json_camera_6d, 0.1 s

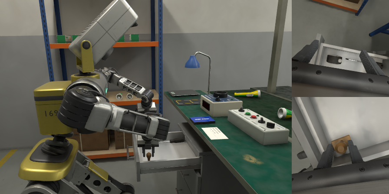R 15 314 1146, 3 87 50, 100 -2 -2, 36. L -3 129 1375, -5 65 76, 99 -5 11, 101. Camera 1150, -2 -97 -25
{"right": {"position": [0.015, 0.314, 1.146], "rotation": [0.008, -0.497, 0.868, 0.999, -0.023, -0.022], "gripper": 0.036}, "left": {"position": [-0.003, 0.129, 1.375], "rotation": [-0.115, -0.759, 0.641, 0.992, -0.054, 0.113], "gripper": 0.101}}

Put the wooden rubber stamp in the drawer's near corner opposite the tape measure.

{"right": {"position": [0.014, 0.279, 1.132], "rotation": [0.007, -0.493, 0.870, 0.999, -0.024, -0.022], "gripper": 0.036}, "left": {"position": [-0.003, 0.129, 1.375], "rotation": [-0.115, -0.759, 0.641, 0.992, -0.054, 0.113], "gripper": 0.101}}
